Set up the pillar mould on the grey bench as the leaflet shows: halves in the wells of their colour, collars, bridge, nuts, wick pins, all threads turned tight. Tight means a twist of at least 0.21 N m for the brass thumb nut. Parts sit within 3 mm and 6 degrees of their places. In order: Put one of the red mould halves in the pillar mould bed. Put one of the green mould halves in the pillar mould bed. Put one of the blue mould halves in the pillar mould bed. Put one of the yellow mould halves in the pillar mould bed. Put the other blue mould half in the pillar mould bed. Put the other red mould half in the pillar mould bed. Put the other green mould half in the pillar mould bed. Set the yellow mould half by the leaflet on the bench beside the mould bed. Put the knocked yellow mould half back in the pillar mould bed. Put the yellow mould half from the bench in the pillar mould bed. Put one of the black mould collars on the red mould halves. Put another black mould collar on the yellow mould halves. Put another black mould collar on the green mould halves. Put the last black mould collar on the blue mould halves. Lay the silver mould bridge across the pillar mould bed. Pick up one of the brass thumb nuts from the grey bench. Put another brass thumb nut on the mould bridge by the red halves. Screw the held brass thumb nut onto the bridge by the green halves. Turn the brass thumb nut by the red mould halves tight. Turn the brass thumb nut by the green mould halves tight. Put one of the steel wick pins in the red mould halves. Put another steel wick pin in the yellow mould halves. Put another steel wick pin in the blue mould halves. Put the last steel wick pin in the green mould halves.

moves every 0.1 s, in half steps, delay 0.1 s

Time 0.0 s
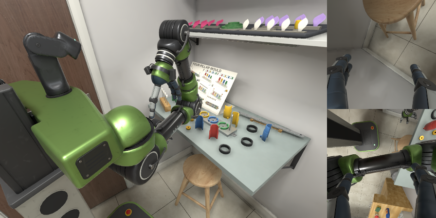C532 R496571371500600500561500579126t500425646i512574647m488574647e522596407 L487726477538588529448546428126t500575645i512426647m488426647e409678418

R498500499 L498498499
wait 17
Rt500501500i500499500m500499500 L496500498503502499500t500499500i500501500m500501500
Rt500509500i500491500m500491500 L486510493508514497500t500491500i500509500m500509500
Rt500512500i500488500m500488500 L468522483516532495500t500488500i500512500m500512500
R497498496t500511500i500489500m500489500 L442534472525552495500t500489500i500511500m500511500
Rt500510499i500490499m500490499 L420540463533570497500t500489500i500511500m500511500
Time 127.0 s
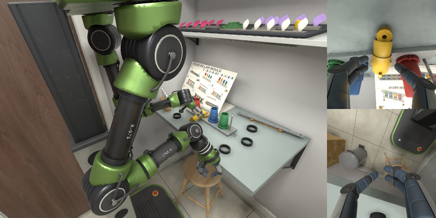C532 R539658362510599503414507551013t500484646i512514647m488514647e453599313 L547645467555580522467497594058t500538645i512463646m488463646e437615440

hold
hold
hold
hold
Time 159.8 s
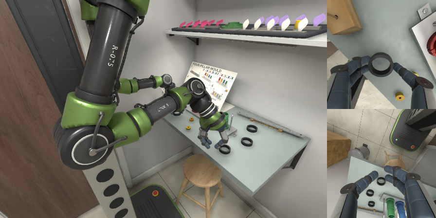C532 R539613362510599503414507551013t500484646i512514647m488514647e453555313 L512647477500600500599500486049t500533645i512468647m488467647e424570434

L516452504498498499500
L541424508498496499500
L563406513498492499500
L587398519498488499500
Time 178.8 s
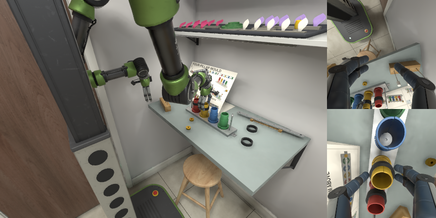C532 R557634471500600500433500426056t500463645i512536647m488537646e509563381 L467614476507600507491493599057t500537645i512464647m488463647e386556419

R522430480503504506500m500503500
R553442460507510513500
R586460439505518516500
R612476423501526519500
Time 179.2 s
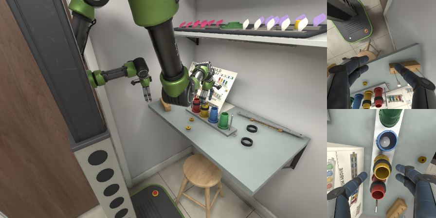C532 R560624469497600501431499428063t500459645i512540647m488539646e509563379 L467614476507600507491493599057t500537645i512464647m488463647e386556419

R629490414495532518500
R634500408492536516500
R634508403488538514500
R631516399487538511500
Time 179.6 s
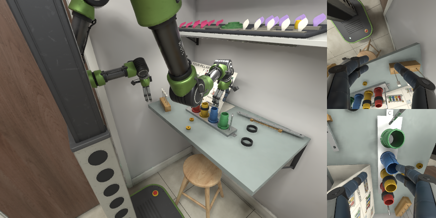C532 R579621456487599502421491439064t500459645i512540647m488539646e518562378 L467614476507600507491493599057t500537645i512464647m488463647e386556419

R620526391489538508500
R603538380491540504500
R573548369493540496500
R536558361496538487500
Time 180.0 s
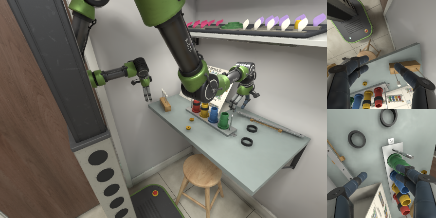C532 R601626437481598500410483461064t500459645i512540647m488539646e529559375 L467614476507600507491493599057t500537645i512464647m488463647e386555419

R501562363495536479500
R475560372497532476500
R463550393497526476500
R462540417498520478500
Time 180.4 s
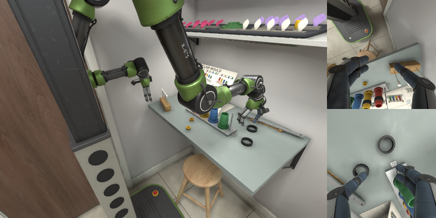C532 R603635418489599500403490478064t500459645i512540647m488539646e521564366 L467614476507600507491493599057t500537645i512464647m488463647e386555419

R472528445498514483500
R484516469
R492506485
hold
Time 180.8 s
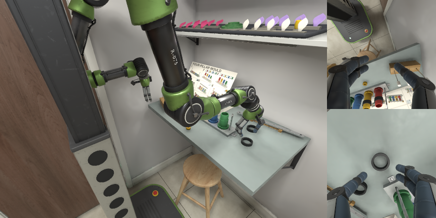C532 R598640407500600500401500488064t500459645i512540647m488540646e510568358 L467614476507600507491493599057t500537645i512464647m488463647e386556419

hold
hold
hold
hold
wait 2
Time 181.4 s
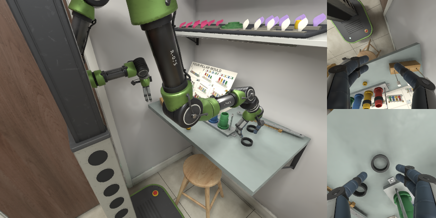C532 R598640407500600500401500488064t500459645i512540647m488540646e510568358 L467614476507600507491493599057t500537645i512464647m488463647e386556419

R499500502
hold
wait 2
R501516494
R506532489
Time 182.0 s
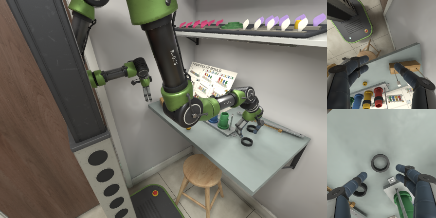C532 R598641407500600500401500488064t500459645i512540647m488540646e510568358 L467614476507600507491493599057t500537645i512464647m488463647e386556419

R506546488
R505552491
R501552494
R499546497
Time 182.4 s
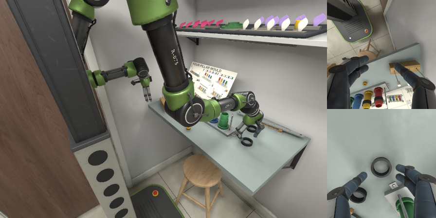C532 R599647406500600500401500488064t500459645i512540647m488540646e512568359 L467614476507600507491493599057t500537645i512464647m488463647e386556419

R498532499
R498516499
hold
Rt500504500i500496500m500496500
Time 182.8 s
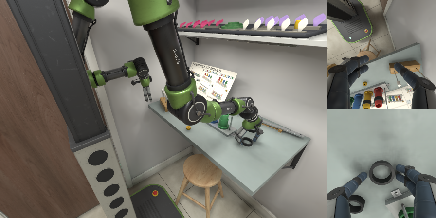C532 R599653406500600500401500488064t500459645i512540647m488540646e513567360 L467614476507600507491493599057t500537645i512464647m488463647e386556419

Rt500505500i500495500m500495500
hold
Rt500505500i500495500m500495500
Rt500505500i500495500m500495500
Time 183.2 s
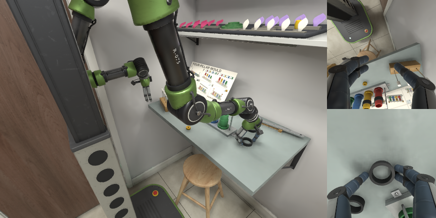C532 R599653406500600500401500488054t500464645i512535647m488535646e513567360 L467614476507600507491493599057t500537645i512464647m488463647e386556419

Rt500505500i500495500m500495500
Rt500501500i500499500m500499500
Rt500504499i500497499m500497499
Rt500509499i500494499m500494499
Rt500512498i500491499m500492499
R498496499t500511498i500492499m500492499
R498484499t500511498i500490499m500490499
R498472499i500490498
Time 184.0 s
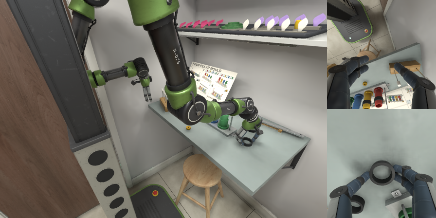C532 R599653406500600500401500488049t500467645i512533647m488533646e513567360 L467614476507600507491493599057t500537645i512464647m488463647e386556419

R498464499
R496466498
R496474498
hold
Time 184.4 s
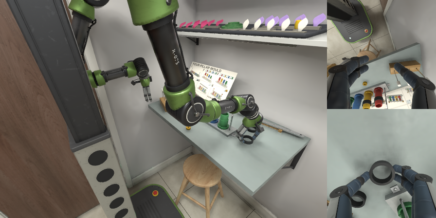C532 R599649406500600500401500488049t500467645i512533647m488533647e512568359 L467614476507600507491493599057t500537645i512464647m488463647e386556419

hold
hold
hold
R496474503
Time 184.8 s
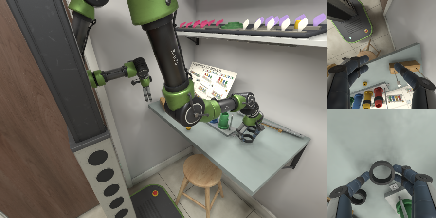C532 R599647406500600500401500488049t500467645i512533647m488533647e511568359 L467614476507600507491493599057t500537645i512464647m488463647e386556419

R493448510501498503500
R484418521500494504500
R475396534502492505500
R463380549501488507500
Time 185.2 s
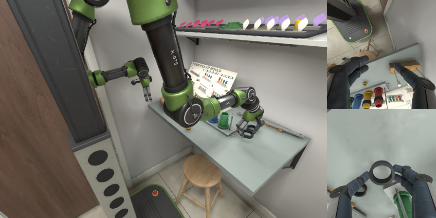C532 R598639408499600500401499486049t500467645i512533647m488533647e510568358 L467614476507600507491493599057t500537645i512464647m488463647e386556419

R453376564501486507500
R445386580499486506500
R435406595500484504500
R428442607500486500500
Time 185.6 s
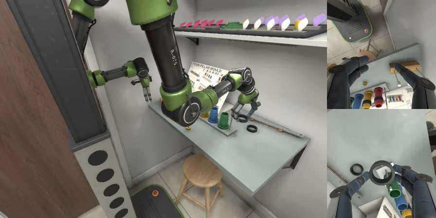C532 R590618420496600500403496478049t500467645i512533647m488532647e509568361 L467614476507600507491493599057t500537645i512464647m488463647e386556419

R427478611500486496500
R439516595501488494500
R455544569503490495500
R474554541
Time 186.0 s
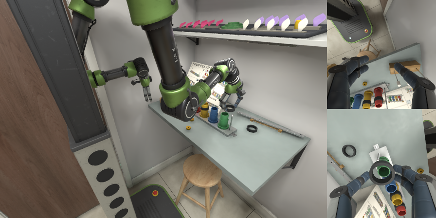C532 R580617435498600499404498472049t500467645i512533647m488532647e508568365 L467614476507600507491493599057t500537645i512464647m488463647e386556419

R488548519
R495532506
hold
hold
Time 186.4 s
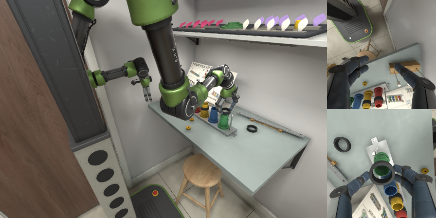C532 R578625439499600500405499470049t500467645i512533647m488532647e508567366 L467614476507600507491493599057t500537645i512464647m488463647e386556419

hold
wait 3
R499500497
R498504499503500499500
R498508499
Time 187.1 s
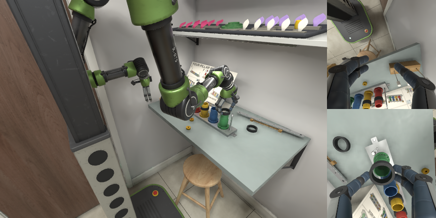C532 R578625439499600501405499470049t500467645i512533647m488532647e508568366 L467614476507600507491493599057t500537645i512464647m488463647e386556419

R496510498
R497512496500500500500
R499512497
R498512499
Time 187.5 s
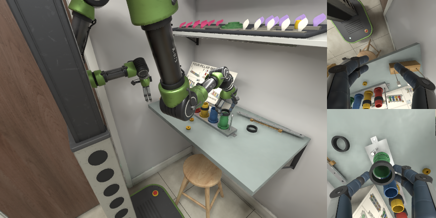C532 R578627439499600501405499470049t500467645i512533647m488532647e507568365 L467614476507600507491493599057t500537645i512464647m488463647e386556419

R498512499
R498512499
R499512497
R499512497
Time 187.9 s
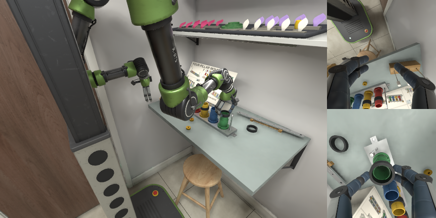C532 R578629439499600501405499470049t500467645i512533647m488532647e508568366 L467614476507600507491493599057t500537645i512464647m488463647e386556419

R499512497
R498512499
R498512499
R498512499
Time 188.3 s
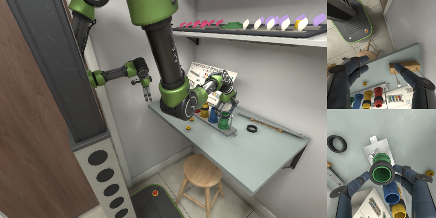C532 R578631439499600501405499470049t500467645i512533647m488533647e508568366 L467614476507600507491493599057t500537645i512464647m488463647e386556419

R498512499
R499512497
R499512497
R499514497
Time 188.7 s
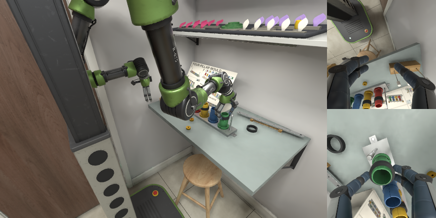C532 R578633439499600501405499470049t500467645i512533647m488532647e508567366 L467614476507600507491493599057t500537645i512464647m488463647e386556419

R498512499
R498510499
hold
hold
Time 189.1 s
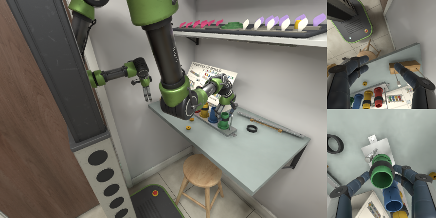C532 R578636439499600501405499470049t500467645i512533647m488532647e508567366 L467614476507600507491493599057t500537645i512464647m488463647e386556419

hold
Rt500508499i500493499m500493499
Rt500503500i500498500m500498500
Rt500499500i500501500m500501500
Rt500498500i500502500m500502500
Rt500497500i500503500m500503500
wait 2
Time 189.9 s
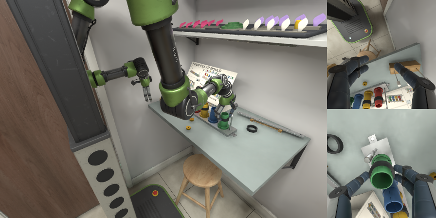C532 R578636439499600501405499470053t500464645i512535647m488534647e508567366 L467614476507600507491493599057t500537645i512464647m488463647e386556419

hold
R499494497m500501500
R499476497
R499452497t500496500i500504500m500504500
R499432497
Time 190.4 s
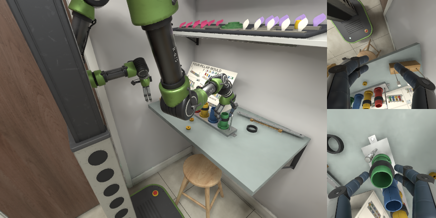C532 R578633439499600501405499470057t500463645i512537647m488537647e508568366 L467614476507600507491493599057t500537645i512464647m488463647e386556419

R500420491
R504412471500504500500
R511404445500510500500
R517398416498516499500
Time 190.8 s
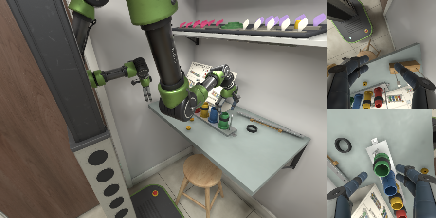C532 R579620435499600502404500472063t500459645i512540647m488539647e507568363 L467614476507600507491493599057t500537645i512464647m488463647e386556419

R520394397498520499500
R522400389497520501500
R521410396497518501500
R517428412497516501500
